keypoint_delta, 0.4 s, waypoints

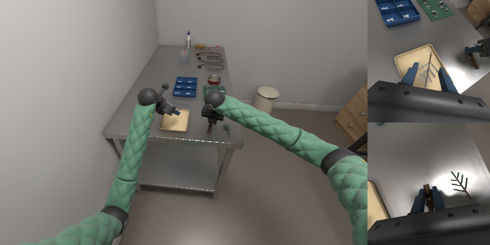R 157 602 636, 12 94 33, 94 0 -34, 20. L -53 542 659, 46 74 49, 71 2 -70, 51. Camera 632, 0 69 72, 100 0 0

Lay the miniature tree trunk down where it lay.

R501514500518500493481500506 L495500499489501513497504493
